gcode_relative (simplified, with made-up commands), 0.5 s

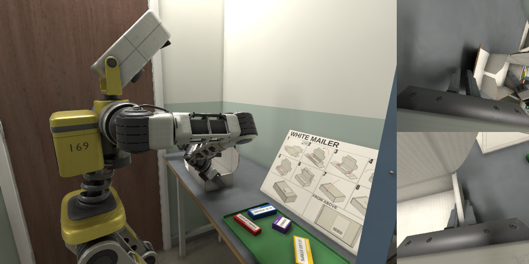R 454 -61 25, 64 -14 -76, -22 -98 0, 9. L 512 285 33, 19 -58 -79, -17 -81 55, 13. Base. Camera -81 -677 455, 54 81 -23, 83 -56 -1

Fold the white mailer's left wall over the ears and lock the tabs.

T1 G91 G1 X0.0 Y0.0 Z0.0 A0.0 B0.0 C0.0 S6.8
T2 G91 G1 X-6.5 Y-31.0 Z38.8 A-0.2 B0.0 C0.2 S22.3
